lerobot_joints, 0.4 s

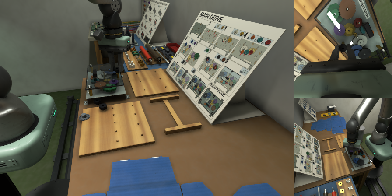R joints -22 10 2 121 0 49 146, 406 155 84, 0 0 -100, -84 54 0, 25. Torso joints 396. Base. Camera 363 -534 362, 19 83 -53, 97 -24 -2
{"j1.pos": -21.5, "j2.pos": 9.6, "j3.pos": 1.6, "j4.pos": 121.3, "j5.pos": -0.3, "j6.pos": 49.1, "j7.pos": 146.0, "grip.pos": 23, "t1.pos": 396.1, "forward.pos": 0.0, "left.pos": 0.0, "turn_left.pos": 0.0}

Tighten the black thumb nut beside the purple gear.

{"j1.pos": -23.2, "j2.pos": 9.7, "j3.pos": -0.2, "j4.pos": 121.4, "j5.pos": 0.2, "j6.pos": 49.0, "j7.pos": 161.8, "grip.pos": 36, "t1.pos": 396.1, "forward.pos": 0.0, "left.pos": 0.0, "turn_left.pos": 0.0}
